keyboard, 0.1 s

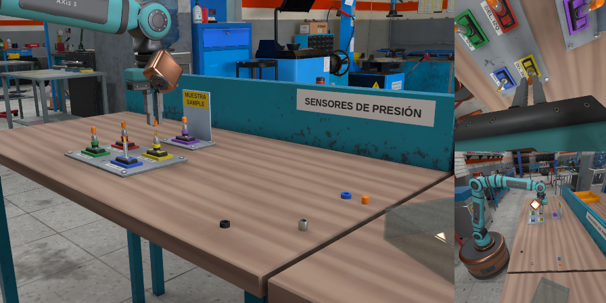R -176 197 1087, 0 100 0, 84 0 54, 11. Camera 296, -1 25 97, 100 2 0

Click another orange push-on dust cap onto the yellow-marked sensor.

> f4 x11
